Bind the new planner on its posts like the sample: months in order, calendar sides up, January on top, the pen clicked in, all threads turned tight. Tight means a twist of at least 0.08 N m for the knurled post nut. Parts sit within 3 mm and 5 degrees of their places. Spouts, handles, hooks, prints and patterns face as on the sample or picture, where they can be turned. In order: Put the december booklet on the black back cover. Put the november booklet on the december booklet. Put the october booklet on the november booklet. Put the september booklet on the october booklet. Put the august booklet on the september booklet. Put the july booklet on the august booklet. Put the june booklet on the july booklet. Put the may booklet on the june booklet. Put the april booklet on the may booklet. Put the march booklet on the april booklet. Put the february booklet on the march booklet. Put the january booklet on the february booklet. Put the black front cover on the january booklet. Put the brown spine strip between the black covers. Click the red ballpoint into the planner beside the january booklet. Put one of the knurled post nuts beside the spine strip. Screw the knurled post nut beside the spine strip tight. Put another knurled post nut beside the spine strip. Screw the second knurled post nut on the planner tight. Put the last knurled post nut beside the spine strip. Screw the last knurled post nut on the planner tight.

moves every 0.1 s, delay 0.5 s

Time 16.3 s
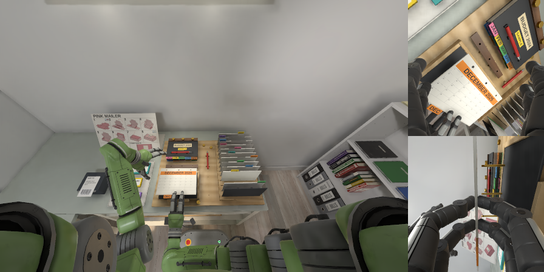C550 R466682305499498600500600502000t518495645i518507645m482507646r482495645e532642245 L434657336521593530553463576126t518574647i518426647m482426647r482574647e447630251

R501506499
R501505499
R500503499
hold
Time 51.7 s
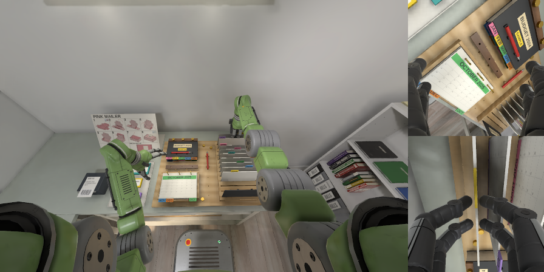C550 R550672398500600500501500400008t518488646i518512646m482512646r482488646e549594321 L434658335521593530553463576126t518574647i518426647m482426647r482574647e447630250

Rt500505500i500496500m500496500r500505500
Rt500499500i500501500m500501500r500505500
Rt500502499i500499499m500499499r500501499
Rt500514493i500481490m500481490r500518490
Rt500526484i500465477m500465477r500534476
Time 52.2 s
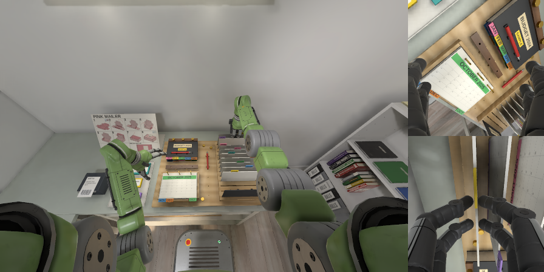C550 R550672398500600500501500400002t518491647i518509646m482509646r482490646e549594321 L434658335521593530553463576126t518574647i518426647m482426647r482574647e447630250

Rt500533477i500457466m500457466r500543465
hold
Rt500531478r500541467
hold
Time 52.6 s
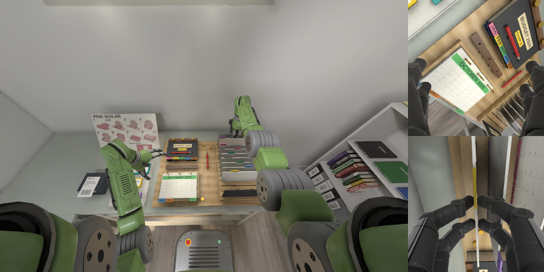C550 R550672398500600500501500400000t518493646i518508646m482508646r482493646e549594321 L434658335521593530553463576126t518574647i518426647m482426647r482574647e447630250

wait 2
R500487498
R499476498
R492469498
R483468497501500500500
R467472496502500500500
R453480495503500500500
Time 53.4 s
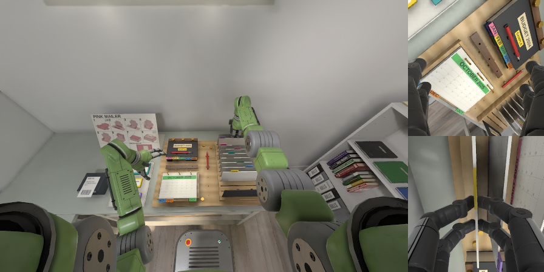C550 R550672397500600500501500400000t518494645i518507645m482507645r482495645e549594321 L434658335521593530553463576126t518574647i518426647m482426647r482574647e447630250

R446483495503500500500
R445483495503500500500
R446483495503500500500e474494497
R446483495504500500500e474492498
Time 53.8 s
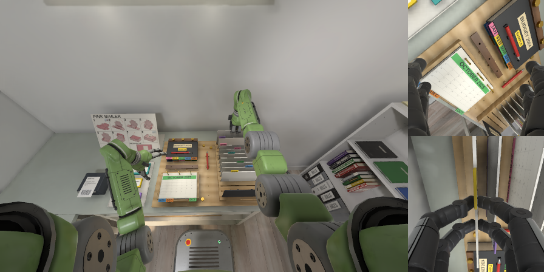C550 R545660397500600502501502400000t518495645i518507645m482507645r482494645e545594318 L434658335521593530553463576126t518574647i518426647m482426647r482574647e446630250

R446483495504500501500e473491499
R447484495504500501500e474492499
R447484493505500501500e473494497
R449486490507500500500
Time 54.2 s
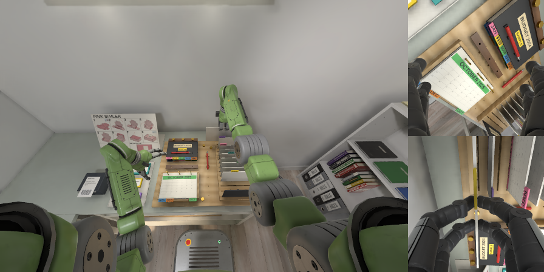C550 R523653396500600506501506400000t518495645i518507645m482507645r482494645e534594315 L434658335521593530553463576126t518574647i518426647m482426647r482574647e447630250

R462496481511500500500
R477506471516500501500
R489513464519500501500
R495514462520500501500
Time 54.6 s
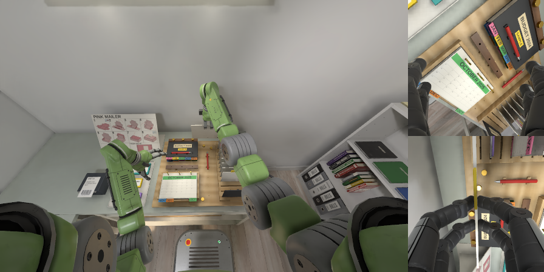C550 R500646395500599512501512401000t518495645i518507645m482507645r482494645e523591314 L434658335521593530553463576126t518574647i518426647m482426647r482574647e447631250

R498516462519500500500
R498517462519500500500
R497518461519500500500
R497518459520500500500
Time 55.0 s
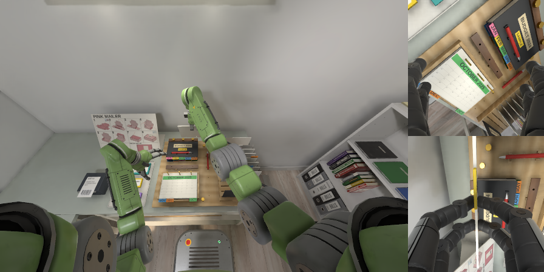C550 R485646386500595530501530405000t518495645i518507645m482507645r482494645e521607297 L435658335521593530553463576126t518574647i518426647m482426647r482574647e448630250

R498517456520500500500
R498517452520500500500
R498518449519500500500
R499518447519500500500i500458466r500540469
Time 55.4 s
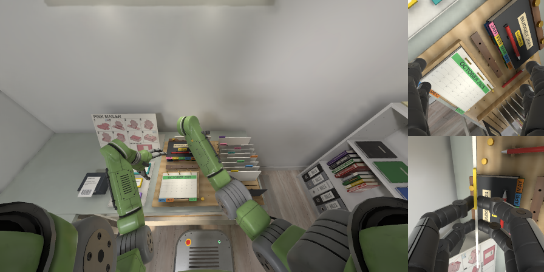C550 R483651374499585553501553415000t518495645i518507645m482507645r482494645e524622280 L434658336521593530553463576126t518574647i518426647m482426647r482574647e447631251

R499519445519500500500
R500519445519500500500
R500518444518500500500
R499517445518500500500
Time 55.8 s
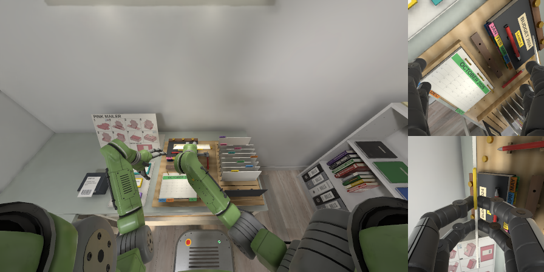C550 R482659354499564577500577436000t518495645i518507645m482507645r482494645e540636253 L434658336521593530553463576126t518574647i518426647m482426647r482574647e447631251

R493519448518500500500
R485520453519500500500
R472520465517500500500
R463519479515501499500
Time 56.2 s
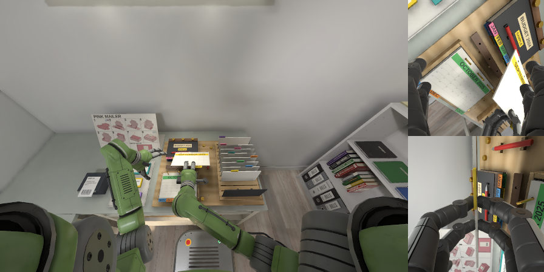C550 R481666332499541591500591459000t518495645i518507645m482507645r482494645e553640243 L434658336521593530553463576126t518574647i518426647m482426647r482574647e447631251

R463516489511501499500
R470514493508500499500
R483514496
R494514498502500500500
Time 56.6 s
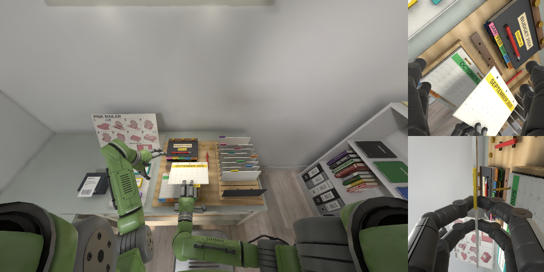C550 R476673311498515599500599485000t518495645i518507645m482507645r482494645e549642245 L434658336521593530553463576126t518574647i518426647m482426647r482574647e446631251

R501510499
hold
R501500500
hold
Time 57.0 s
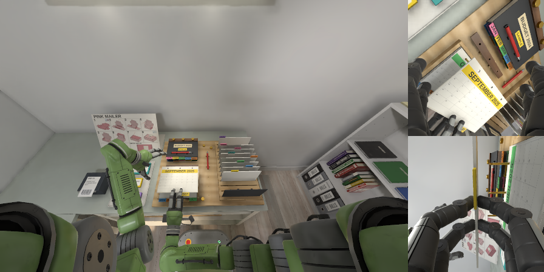C550 R464678307499500600501600500000t518495645i518507645m482507645r482494645e533642245 L435658336521593530553463576126t518574647i518426647m482426647r482574647e447631251

hold
hold
hold
hold
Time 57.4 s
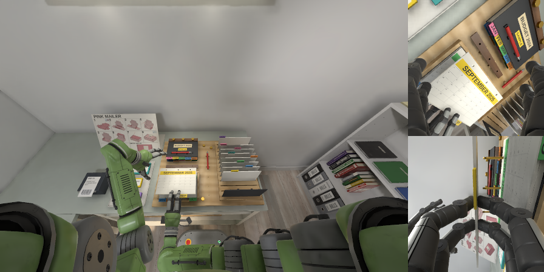C550 R462682306499498600501600502000t518495645i518507645m482507645r482494645e528642245 L434658336521593530553463576126t518574647i518426647m482426647r482574647e447631251

R502500500
hold
hold
hold
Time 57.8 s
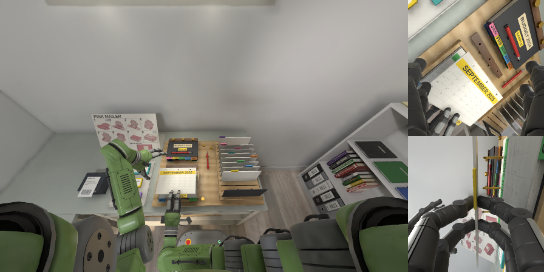C550 R462682307499499600501600501000t518495645i518507645m482507645r482494645e528642245 L434658336521593530553463576126t518574647i518426647m482426647r482574647e447631251

R501501497
R502504496501499500500
R503505497
R503505498
R501505498
R501506498
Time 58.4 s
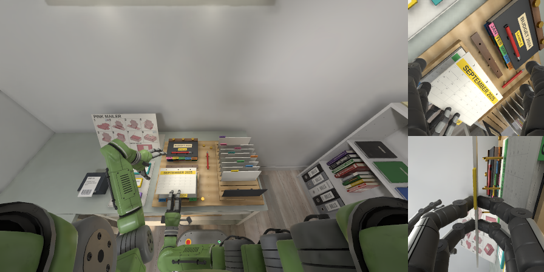C550 R462683307499499600501600501000t518495645i518507645m482507645r482494645e528642245 L434658336521593530553463576126t518574647i518426647m482426647r482574647e447631251

R501506499
R501507500
hold
R501501499
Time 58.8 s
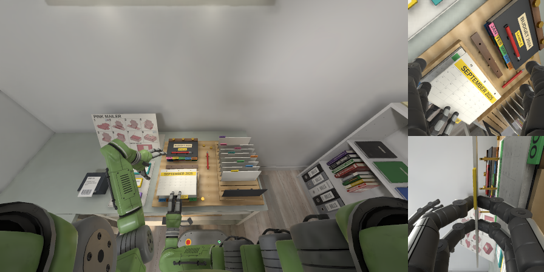C550 R463685306498498600501600502000t518495645i518507645m482507645r482494645e527642245 L434658336521593530553463576126t518574647i518426647m482426647r482574647e447631251

hold
hold
R501500500497500500500
R501500500493500500500
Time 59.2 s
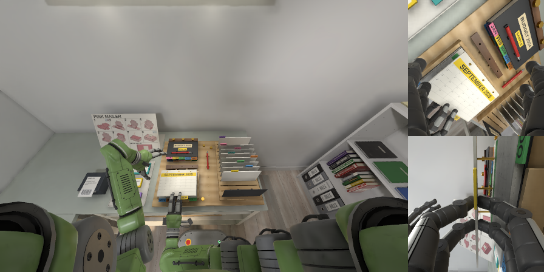C550 R463688306498498600501600502000t519495645i518507645m482506645r482494645e525642245 L434658336521593530553463576126t518574647i518426647m482426647r482574647e447631251

R501499501489500500500
R501499501488500500500t500524485i500465476m500466477r500532479
R501499501489500500500t500509496i500487494m500487494r500512495
R501500501492500500500t500499500i500500501m500500501r500500501
R501499500496500501500t500499500i500501500m500501500r500499500
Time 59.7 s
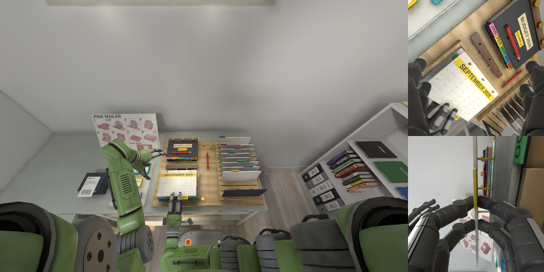C550 R463688306498501600502600499000t519495645i518507645m482506645r482494645e527642245 L434658336521593530553463576126t518574647i518426647m482426647r482574647e447631251

R501499498t500499499i500501499m500502499r500499499
R500500496499500501500t500499499i500502499m500502499r500499499
R500501495t500499499r500499499
R501502492498500500500
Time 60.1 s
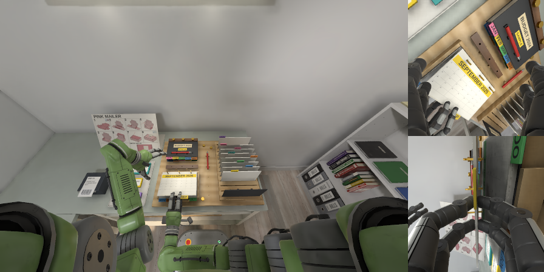C550 R463689306498516599502599484000t519494646i518507645m482507645r482494646e532642245 L434658336521593530553463576126t518574647i518426647m482426647r482574647e447631251

R502504489496500500500
R501504486495500500500
R502504484495500500500
R507501483494500500500i500499500m500499500
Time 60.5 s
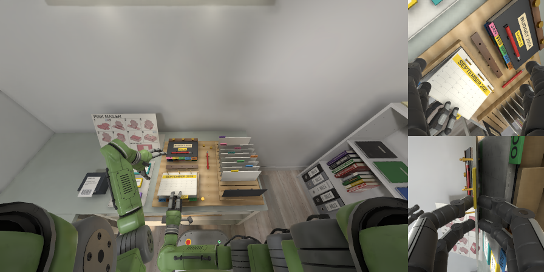C550 R463689306498521598500598479003t519491645i518510645m482510645r482491646e533642245 L434658336521593530553463576126t518574647i518426647m482426647r482574647e447631251

R514496485494500500500
R525487491495500500500
R536480500495501500500t500498501i500500501m500501501r500498501
R540475513493501500500i500501501m500502501
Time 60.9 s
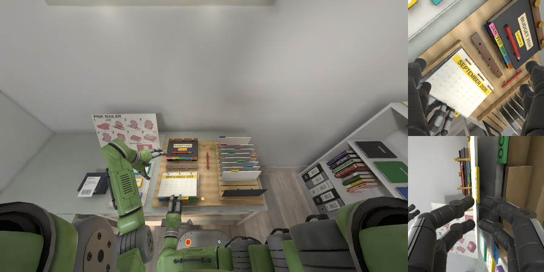C550 R463691301498526597501597474004t519491645i518511645m482510645r482491645e534642244 L434658336521593530553463576126t518574647i518426647m482426647r482574647e447631251

R539472526491501500500t500497501i500502501r500497501
R535472536488500499500
R530472541487500499500m500501500
R528473543486501500500
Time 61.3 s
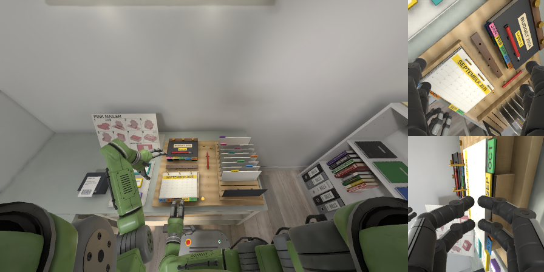C550 R470688296498534594501594466003t519491645i518510645m482510645r482491645e547642245 L434658336521593530553463576126t518574647i518426647m482426647r482574647e447631251

R527473544486501500500
R528472545487500500500
R529473545487500500500
R530475544486500499500
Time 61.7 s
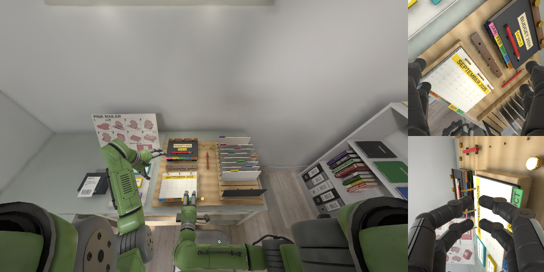C550 R485677308498549587501587451008t519488646i518512646m482511646r482488646e563639243 L434658336521593530553463576126t518574647i518426647m482426647r482574647e446631251

R532477544484500499500
R536481543483501499500
R539485541482501499500
R543489538482500499500
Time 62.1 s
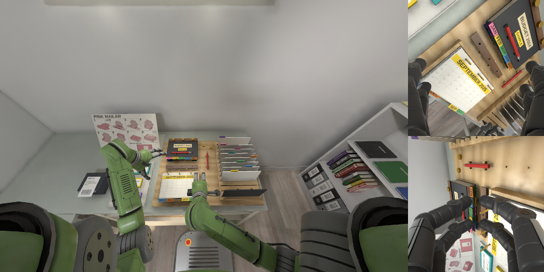C550 R497667326498566575501575434008t519488646i518512647m482512646r482488646e560636236 L434658336521593530553463576126t518574647i518426647m482426647r482574647e447631251

R545492535481500499500
R547496532481500499500
R549498531481500499500
R550500529481500499500
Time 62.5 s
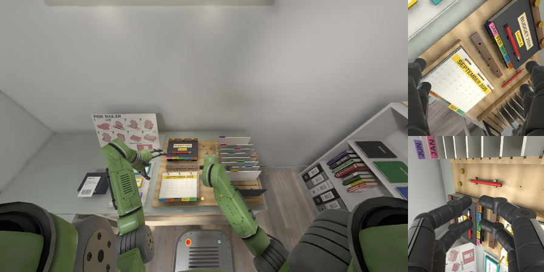C550 R511659344499582558501558418008t519488646i518512647m482512646r482488646e547633248 L434658336521593530553463576126t518574647i518426647m482426647r482574647e447631251

R547501527481500499500
R542505521483500499500
R535510513487500499500
R524514505491500499500
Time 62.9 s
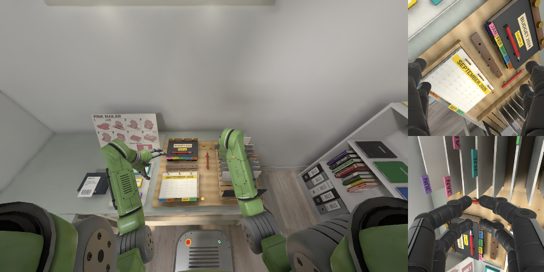C550 R527657356499593536502536407008t519488646i518512647m482512646r482488646e544627264 L434658336521593530553463576126t518574647i518426647m482426647r482574647e447631251

R515514498495500499500
R507509496
hold
R499500498500500500500
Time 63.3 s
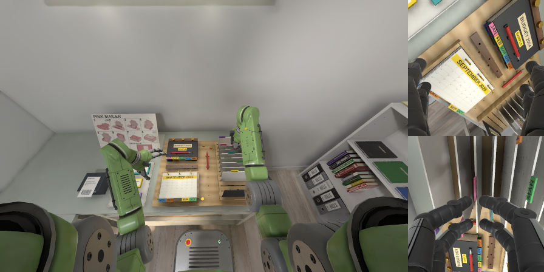C550 R548658367499600507502507400008t519488646i518512647m482512646r482488646e549614289 L434658336521593530553463576126t518574647i518426647m482426647r482574647e447631250

hold
R500500500
R500501500
R500507500
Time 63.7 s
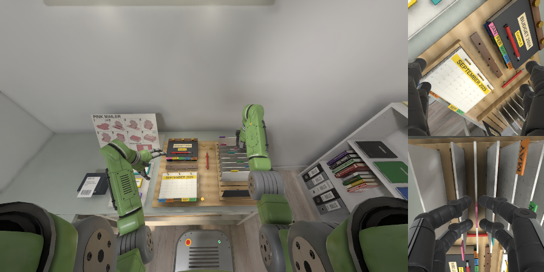C550 R554663368500600500502500400008t519488646i518512647m482512646r482488646e550613291 L434658335521593530553463576126t518574647i518426647m482426647r482574647e447631250

R500514499500501500500
R500516499
R500514500
R500511500
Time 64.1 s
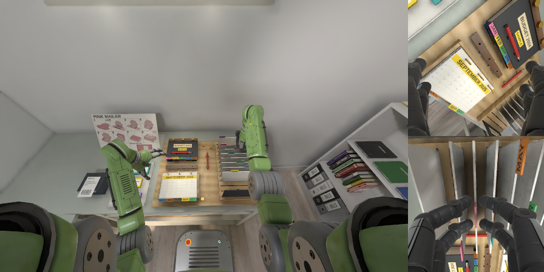C550 R554663368500600500502500400008t519488646i518512647m482512646r482488646e550613292 L434658336521593530553463576126t518574647i518426647m482426647r482574647e447631250

R500509499501500499500
R500506499
R500503498500500500500
hold
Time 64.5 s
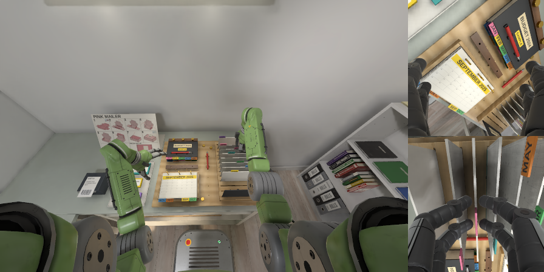C550 R554669368500600499501499400008t519488646i518512647m482512646r482488646e550616292 L434658336521593530553463576126t518574647i518426647m482426647r482574647e447631250

Rt500502500i500497500m500498500r500501501
Rt500504500i500495500m500496500r500503500
Rr500504500
Rt500504500i500495500m500496500r500504500
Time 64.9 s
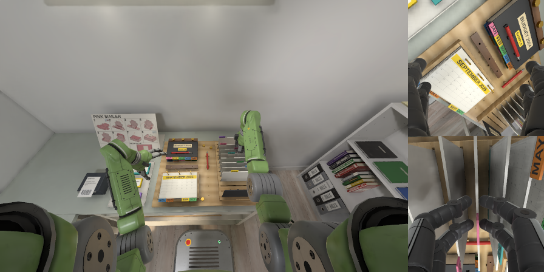C550 R554672369500600501501501400008t519488646i518512647m482512646r482489646e550617291 L434658336521593530553463576126t518574647i518426647m482426647r482574647e447631250

Rt500504500i500499500m500496500r500501501
Rt500505498i500490496m500492497r500507497
Rt500518490i500472483m500474484r500525485
Rt500528480i500459468m500460469r500539470
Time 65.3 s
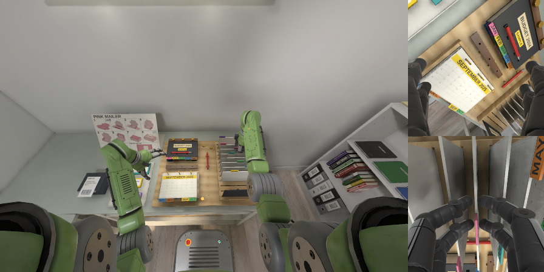C550 R554672369500600501501501400003t519490646i518509647m482510646r482490646e550617292 L434658336521593530553463576126t518574647i518426647m482426647r482574647e447631251

Rt500531477i500456463m500458465r500541466
Rt500530479i500457465m500459467r500541468
Rr500540468
hold
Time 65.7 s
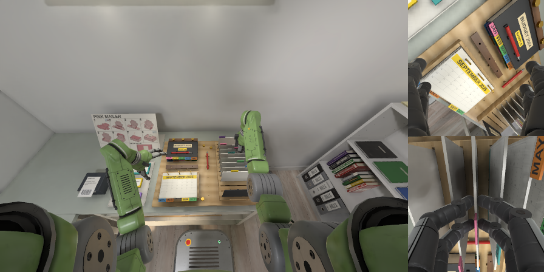C550 R554672369500600501501501400000t519492647i518508647m482508647r482492646e550617292 L434658336521593530553463576126t518574647i518426647m482426647r482574647e447631251

Rr500540469
hold
R500498498
R500488498
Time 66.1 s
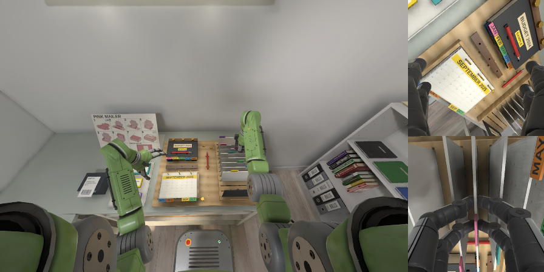C550 R554672369500600501501501400000t519494645i518506646m482506645r482494644e550617292 L434658336521593530553463576126t518574647i518426647m482426647r482574647e447631251

R496476499
R490468499501500500500
R478469497
R462475496502500500500
R450481496503500500500
R446484496504500500500
